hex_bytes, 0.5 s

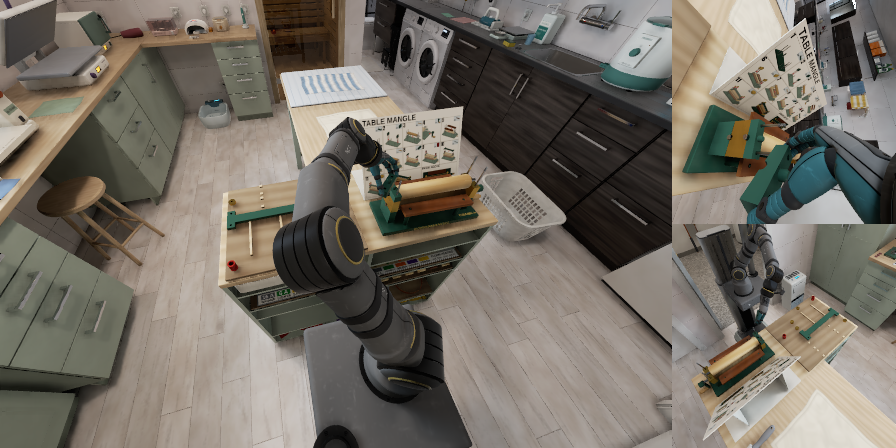R 149 446 501, 43 86 -26, 49 1 87, 76, tips 13 -8 104, 18 81 105, 4 81 105. Base. Head -13 52. Camera 684, 0 79 62, 100 0 0

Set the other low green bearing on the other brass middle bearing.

442C2A8A465E8165563C0800800800800800800800800800800800800800800
